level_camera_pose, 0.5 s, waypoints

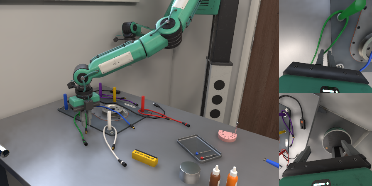R -47 350 1430, 5 99 -14, 8 14 99, 110. L -210 470 867, 0 100 2, 80 -1 60, 13. Camera 500, 1 36 93, 100 -2 0
R488588608505599486508514599110 L448618467500600502580499560013

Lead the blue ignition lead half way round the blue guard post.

L450595467500600501579499561013
